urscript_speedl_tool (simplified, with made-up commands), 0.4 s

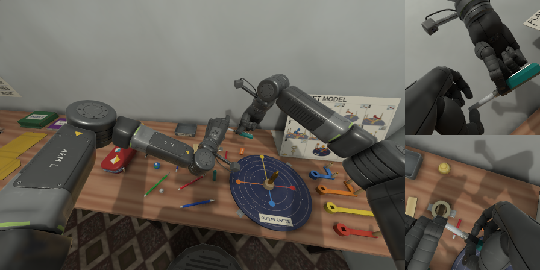R 142 400 410, -43 82 -39, 25 52 81, 4, tips 18 33 107, 18 59 109, 7 45 63, -10 43 56, -21 42 51. L 86 384 433, 27 59 77, -31 80 -51, 9, tips 17 -29 106, 18 -64 108, 6 -44 74, -10 -40 66, -21 -39 60. Head 9 38. Camera 554, -1 70 71, 100 2 0

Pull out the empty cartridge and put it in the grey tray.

right: speedl(in_tool([0.000, 0.000, 0.000, 0.00, 0.00, 0.00]), a=5)
right: rq_move(255)
right: set_thumb([0.000, 0.000, 0.000])
right: set_index([0.000, 0.000, 0.000])
right: set_middle([0.000, 0.000, 0.000])
right: set_ring([0.000, 0.000, 0.000])
right: set_little([0.000, 0.000, 0.000])
left: speedl(in_tool([0.008, -0.001, 0.025, 0.00, -0.01, 0.01]), a=5)
left: rq_move(231)
left: set_thumb([0.000, 0.000, 0.000])
left: set_index([0.000, 0.000, 0.000])
left: set_middle([0.000, 0.000, 0.000])
left: set_ring([0.000, 0.000, 0.000])
left: set_little([0.000, 0.000, 0.000])
set_head([0.00, 0.00])
